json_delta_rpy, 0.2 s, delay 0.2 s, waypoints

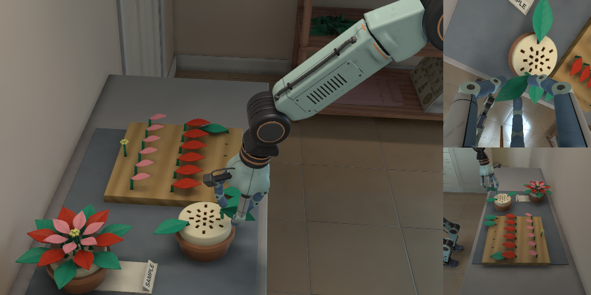R 536 -16 147, 20 -10 -97, 4 -99 11, 42, tips 0 -29 147, 25 14 147, -24 15 147. Base. Camera 514 913 976, 5 -81 -59, -100 -7 2

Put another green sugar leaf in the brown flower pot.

{"arm": {"position": {"x": 1.2, "y": 4.0, "z": -6.3}, "rotation": {"roll": 0.2, "pitch": -0.1, "yaw": -0.1}, "grip": 0.26, "thumb": {"thumb_x": 0.0, "thumb_y": 2.4, "thumb_z": -0.7}, "index": {"index_x": -0.1, "index_y": -0.1, "index_z": 0.1}, "middle": {"middle_x": 2.4, "middle_y": -2.7, "middle_z": -0.9}}, "base": {"forward": -0.8, "left": 0.1, "turn_left": 0.0}}
